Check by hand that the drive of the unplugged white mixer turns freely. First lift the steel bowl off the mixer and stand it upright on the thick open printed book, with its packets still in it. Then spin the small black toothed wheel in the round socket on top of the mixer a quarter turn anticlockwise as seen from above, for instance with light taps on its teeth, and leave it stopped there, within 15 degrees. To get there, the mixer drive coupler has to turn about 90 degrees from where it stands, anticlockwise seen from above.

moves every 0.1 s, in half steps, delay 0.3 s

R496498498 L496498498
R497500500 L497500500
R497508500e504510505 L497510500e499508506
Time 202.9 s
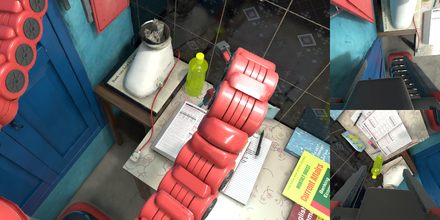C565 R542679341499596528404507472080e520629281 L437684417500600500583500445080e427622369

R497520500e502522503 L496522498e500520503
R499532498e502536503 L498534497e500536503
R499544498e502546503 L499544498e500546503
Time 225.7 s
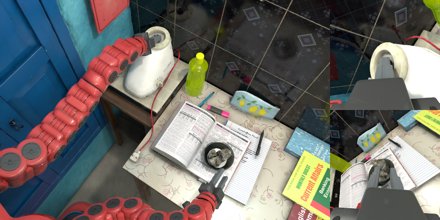C565 R558770313550552569544553428021e479754276 L500748447547556568517571431000e439715359

L503500510
L498500511
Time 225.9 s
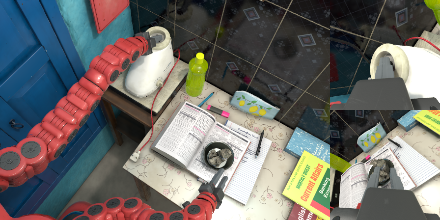C565 R558770313550552569544553428021e480754276 L501748448547556568517570431000e440713359

L498498511
L496500511
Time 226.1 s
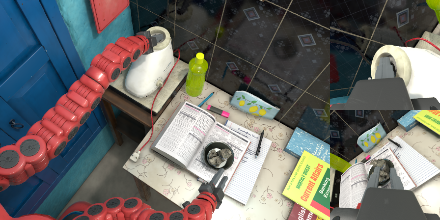C565 R558770313550552569544553428021e480754276 L501748448547556568517571431000e441711360

hold
hold
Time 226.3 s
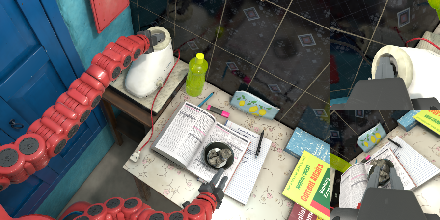C565 R558770313550552569544553428021e480754276 L502748450547556568516571431000e442710361

hold
L496478498
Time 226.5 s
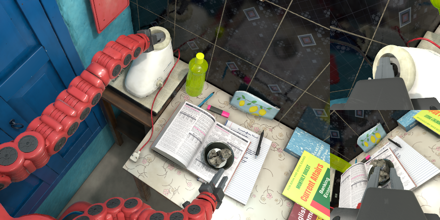C565 R558770313550552569544553428021e480754276 L502748451547556568517570431000e442708362

L494458495
L489438478
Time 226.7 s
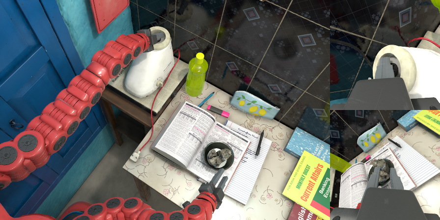C565 R558770313550552569544553428021e480754276 L502748451547556568516570431000e442708362

L484438457
L485452461
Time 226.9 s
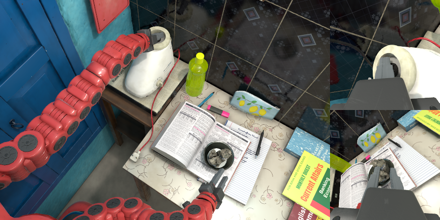C565 R558770313550552569544553428021e480754276 L502748451547556568516570431000e442708362

L493474478
hold
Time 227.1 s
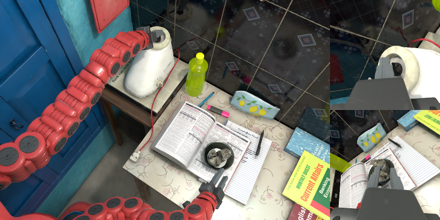C565 R558770314550552569544553428021e480753276 L501743450547556568516570431000e441708361

hold
hold
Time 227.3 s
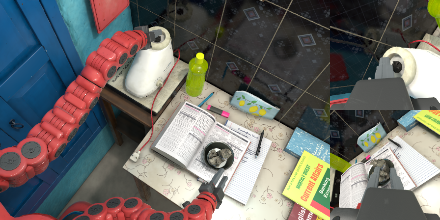C565 R558770313550552569544553428021e480753276 L500738445547556568516571431000e439710358

hold
hold
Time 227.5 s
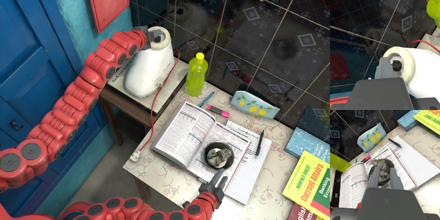C565 R558770313550552569544553428021e479753276 L500737445547556568517570431000e439710358

hold
L499496498
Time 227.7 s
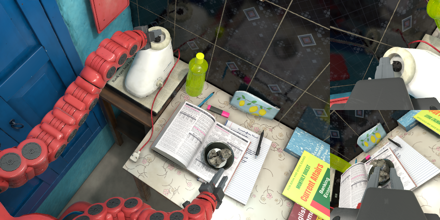C565 R558770313550552569544553428021e479754276 L500737445547556568516570431000e439710358

hold
L498496497
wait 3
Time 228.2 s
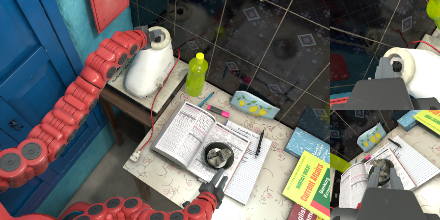C565 R558770313550552569544553428021e479754276 L500737445547556568516570431000e439710358

L490474470500500497530
L481454442
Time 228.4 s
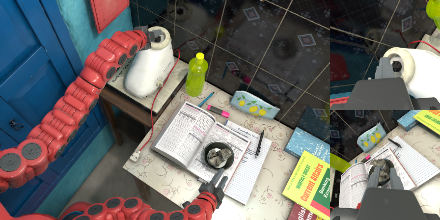C565 R558770313550552569544553428021e479754276 L500737445547556568516570431000e439710358

L481446432502500499500
L484458447
L490478470
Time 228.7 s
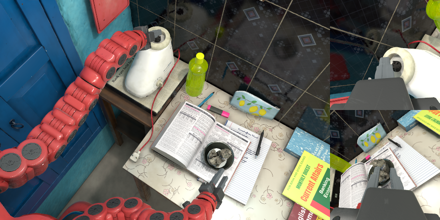C565 R558770314550552569544553428021e480753276 L500736443547556568517570431000e438711358

hold
hold
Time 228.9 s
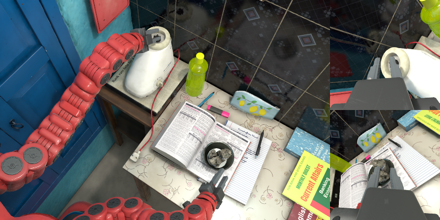C565 R558770313550552569544553428021e480754276 L498731437547555569517571431026e435714356

hold
hold
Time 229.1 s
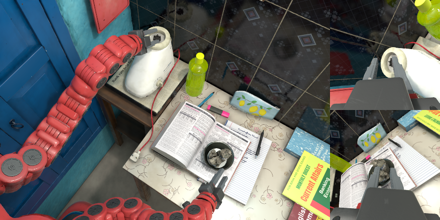C565 R558770313550552569544553428021e479753276 L497728433547555569517571431030e433714355

hold
L499498498
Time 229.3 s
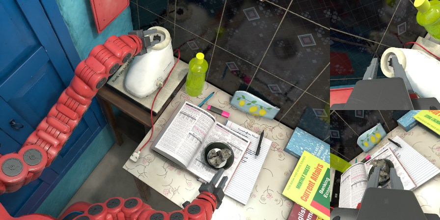C565 R558770313550552569544553428021e480754276 L497728433547556568517570431030e433714355

hold
hold
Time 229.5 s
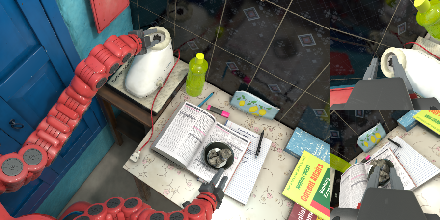C565 R558770313550552569544553428021e480754276 L497728433547556568517570431030e433714355

hold
hold
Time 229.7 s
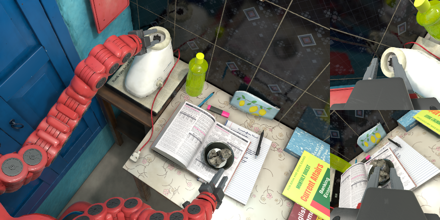C565 R558770313550552569544553428021e479754276 L497728433547556568517570431030e433714355

hold
hold
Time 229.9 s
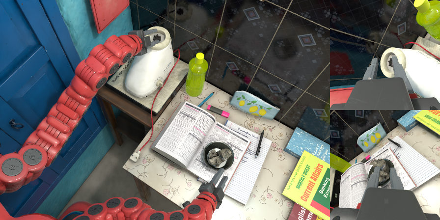C565 R558770313550552569544553428021e480754276 L497729433547556568517570431030e433714355

hold
hold
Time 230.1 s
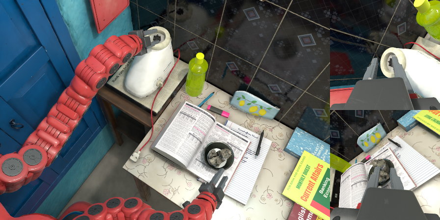C565 R558770313550552569544553428021e480754276 L497728433547556568517570431030e433714355

done
